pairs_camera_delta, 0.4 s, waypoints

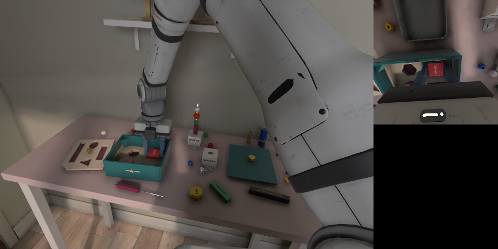R -110 93 707, -4 87 50, 99 9 -8, 42. Base. Camera 468, 4 -86 -50

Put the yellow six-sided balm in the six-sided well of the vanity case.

position x=+16 y=-41 z=-43 rotation rx=+0.0 ry=-1.4 rz=-0.8 | base forward=+0 left=+0 turn_left=+0.0
